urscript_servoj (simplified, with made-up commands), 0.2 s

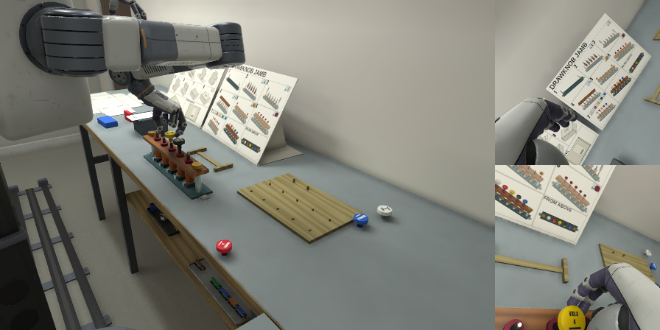R joints 85 3 -106 113 61 -109 152, 402 17 142, 0 2 -100, 76 -65 -1, 27, tips 15 25 124, 24 67 126, 7 67 125, -10 42 56, -22 42 51. L joints 94 74 -64 96 105 -85 -14, 511 377 432, 0 0 -100, -77 64 0, 96, tips 15 12 123, 21 -106 124, 4 -106 125, -13 -107 122, -28 -104 102. Torso joints 807. Base. Camera -201 -862 509, 67 61 -42, 68 -74 -1
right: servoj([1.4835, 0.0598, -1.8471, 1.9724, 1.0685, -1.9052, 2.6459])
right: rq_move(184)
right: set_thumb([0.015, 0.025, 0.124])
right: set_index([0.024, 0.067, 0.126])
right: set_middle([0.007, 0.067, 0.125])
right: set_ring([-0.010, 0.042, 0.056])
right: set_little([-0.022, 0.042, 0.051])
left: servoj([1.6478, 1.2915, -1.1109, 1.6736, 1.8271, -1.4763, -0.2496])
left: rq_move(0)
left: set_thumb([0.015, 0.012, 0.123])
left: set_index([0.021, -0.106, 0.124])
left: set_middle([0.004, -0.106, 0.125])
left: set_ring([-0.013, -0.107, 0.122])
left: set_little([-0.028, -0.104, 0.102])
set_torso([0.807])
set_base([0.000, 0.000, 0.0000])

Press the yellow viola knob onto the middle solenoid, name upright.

right: servoj([1.4784, 0.0593, -1.8517, 1.9704, 1.0636, -1.9028, 2.6471])
right: rq_move(224)
right: set_thumb([0.018, 0.059, 0.110])
right: set_index([0.021, 0.048, 0.119])
right: set_middle([0.006, 0.049, 0.118])
right: set_ring([-0.010, 0.043, 0.056])
right: set_little([-0.021, 0.042, 0.051])
